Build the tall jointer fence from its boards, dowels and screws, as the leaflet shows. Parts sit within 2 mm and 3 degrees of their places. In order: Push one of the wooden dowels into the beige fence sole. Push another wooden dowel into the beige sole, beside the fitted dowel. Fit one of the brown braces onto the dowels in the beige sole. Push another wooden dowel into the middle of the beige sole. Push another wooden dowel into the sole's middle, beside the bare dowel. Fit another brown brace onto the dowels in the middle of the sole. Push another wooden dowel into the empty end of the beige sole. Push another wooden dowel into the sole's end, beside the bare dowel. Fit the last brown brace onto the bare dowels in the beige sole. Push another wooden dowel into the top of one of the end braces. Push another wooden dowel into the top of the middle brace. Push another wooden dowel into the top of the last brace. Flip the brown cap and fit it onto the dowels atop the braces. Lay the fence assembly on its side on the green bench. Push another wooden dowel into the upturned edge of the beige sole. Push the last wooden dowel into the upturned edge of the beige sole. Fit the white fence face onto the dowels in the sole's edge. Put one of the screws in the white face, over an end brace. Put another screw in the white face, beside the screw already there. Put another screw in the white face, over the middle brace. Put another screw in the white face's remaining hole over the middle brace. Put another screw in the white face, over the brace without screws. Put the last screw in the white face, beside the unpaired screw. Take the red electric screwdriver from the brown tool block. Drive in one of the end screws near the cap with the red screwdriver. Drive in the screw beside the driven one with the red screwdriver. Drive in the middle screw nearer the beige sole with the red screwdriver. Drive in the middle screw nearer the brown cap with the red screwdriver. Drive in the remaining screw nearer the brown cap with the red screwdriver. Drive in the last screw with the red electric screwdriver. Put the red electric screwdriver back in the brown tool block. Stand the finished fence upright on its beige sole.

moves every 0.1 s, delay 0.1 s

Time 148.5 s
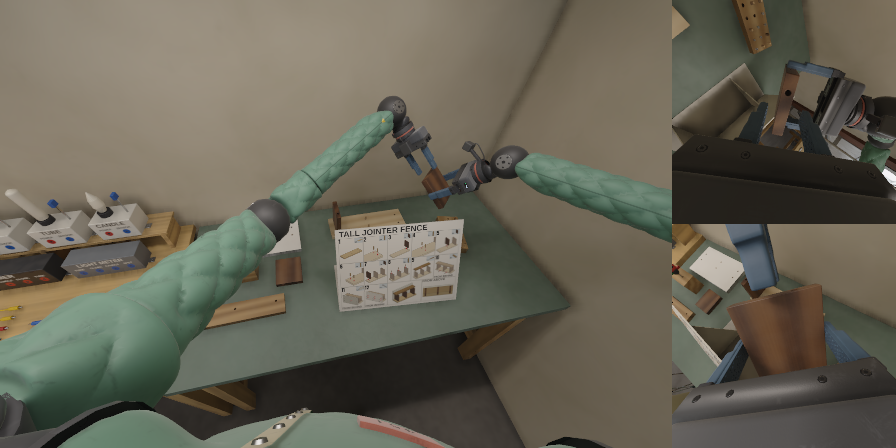C548 R583636416441571538555501583100e679576287 L575624422559571461559429462045e454614355

L522526483
L521523484
L516520486
L512514489
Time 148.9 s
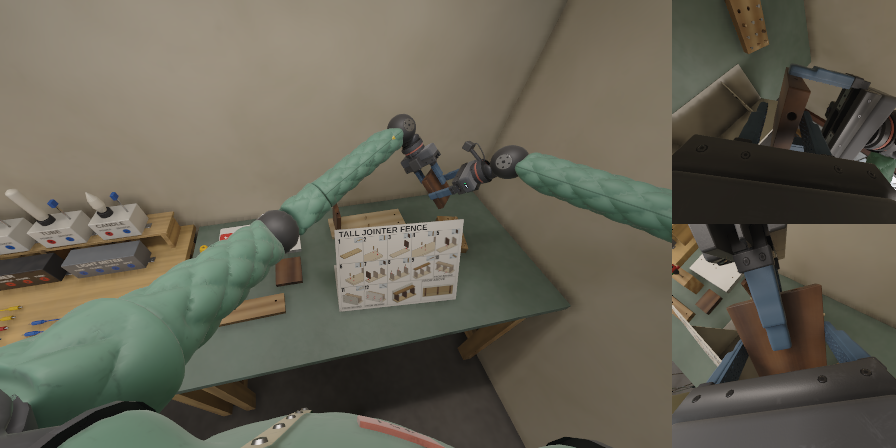C548 R583636416441571538555501583100e679576287 L584635415559570460559428462045e460620351

L508510492
L507508493
L503504496
hold
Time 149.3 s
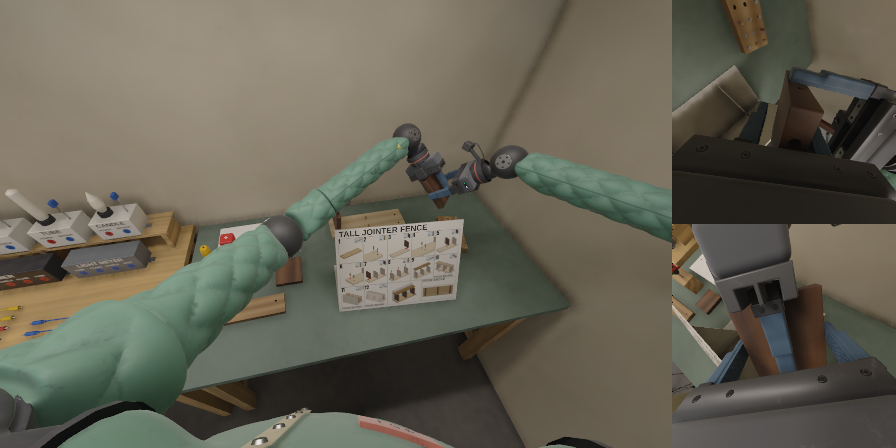C548 R583636416441571538555501583100e679576287 L588640413559570460559429462045e462622349

hold
L499498499500500500460
L499498499500500500460
L499498498500500500460
L499499498500500500480
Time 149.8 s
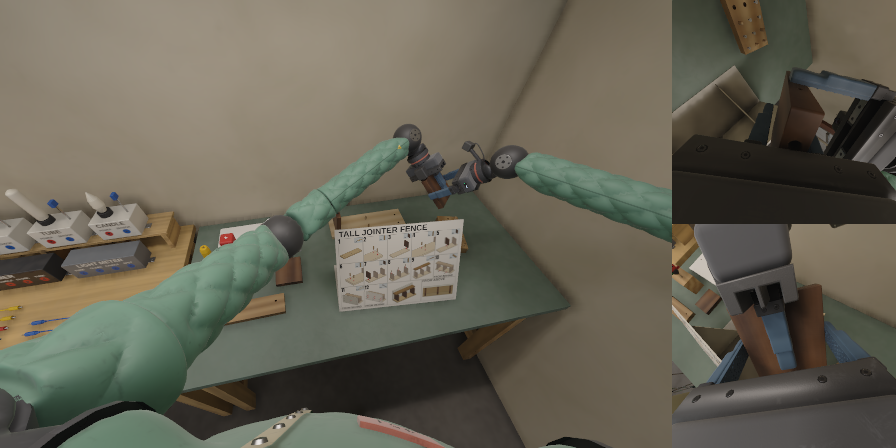C548 R583636416441571538555501583100e679576287 L588640413559570460559429462020e463622349

R498497499501500500500
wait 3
R499497499501500500510
hold
hold
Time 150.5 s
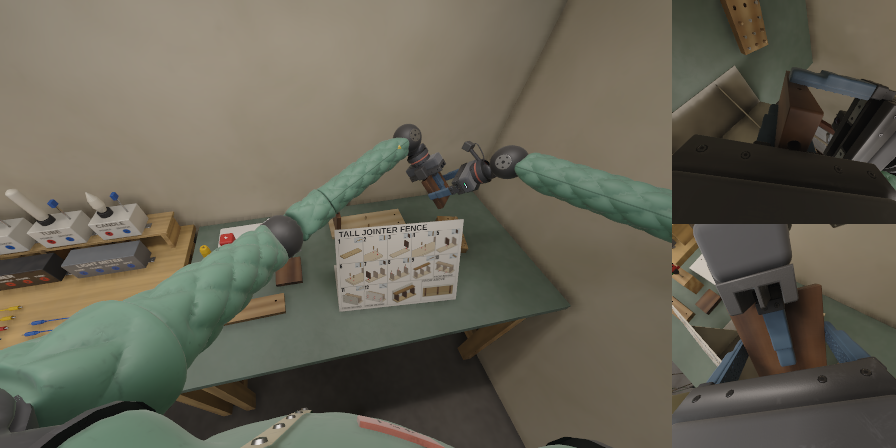C548 R583636416441571538555500584100e679576287 L588640413559570461559429462018e462622349

hold
R498499498500500500500
R498499498
hold
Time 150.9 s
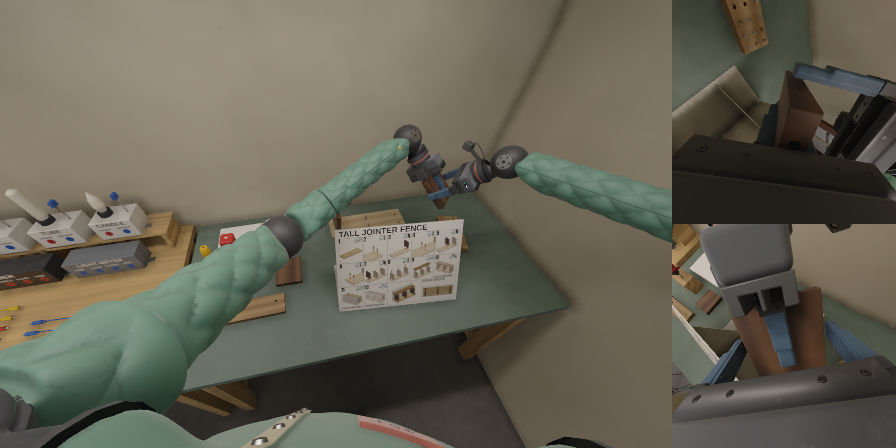C548 R583636416441571539555500584110e679576287 L588640413559570460559429462018e463622349

hold
R503493496 L492505503
R508487492 L485513508501501500500
R513481489e504493494 L479518510505507499500
R514479488 L479516509511515498500
